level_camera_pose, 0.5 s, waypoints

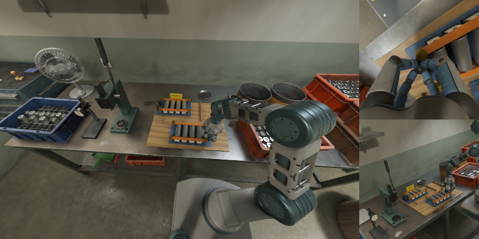R 192 653 407, 0 100 4, -16 -4 99, 21, tips 0 -18 156, 20 0 156, 0 21 157, -20 0 157. Base. Head 4 50. Camera 1543, 0 77 64, 100 0 0
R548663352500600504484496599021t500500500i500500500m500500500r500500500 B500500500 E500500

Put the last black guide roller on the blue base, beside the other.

R548663352500600504484496599028t500496500i503500500m500503500r497500500
